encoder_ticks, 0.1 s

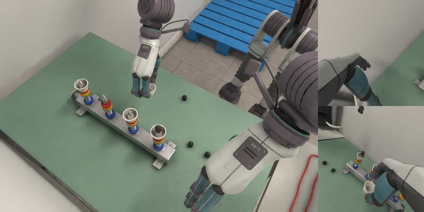R joints 110 54 -113 123 46 -50 63, 619 -134 175, 0 0 -100, 91 41 0, 40, tips 21 26 153, 34 87 155, 8 86 154. L joints 66 43 -34 112 43 -95 39, 729 242 324, 0 0 -100, -100 0 0, 119, tips 21 13 152, 30 -130 154, 6 -130 154. Torso joints 523. Base. Camera 900 271 794, -35 -43 -83, -77 64 -2
3299,2667,762,3449,2568,1481,2768,40,21,26,153,34,87,155,8,86,154,2799,2539,1663,3319,2532,970,2494,119,21,13,152,30,-130,154,6,-130,154,523,0,0,2048

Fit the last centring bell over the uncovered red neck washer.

3333,2671,766,3402,2626,1483,2729,25,22,38,151,33,79,153,8,81,153,2802,2539,1664,3320,2533,967,2494,119,21,13,152,30,-130,154,6,-130,154,522,0,0,2048
